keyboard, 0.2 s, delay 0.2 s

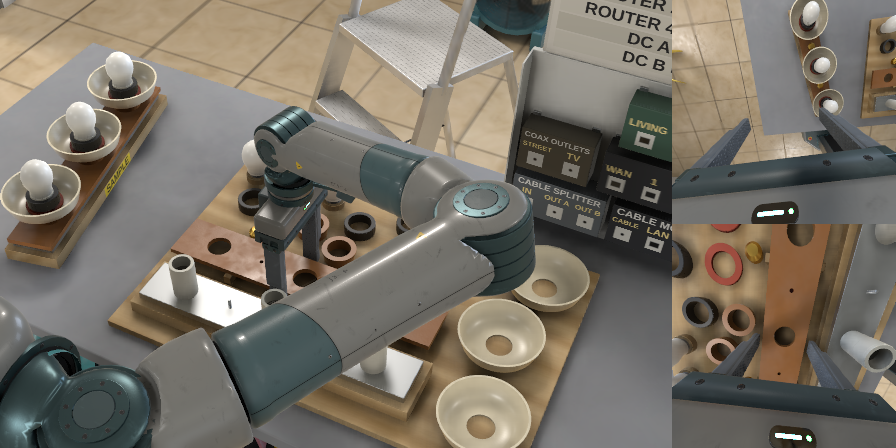R -67 1023 944, 0 100 0, -46 0 -89, 88. L -591 712 1193, 0 100 0, 90 0 -43, 128. Base. Camera 1917, 0 70 72, 100 1 0

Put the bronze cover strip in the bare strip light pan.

R> r7 w1 x28
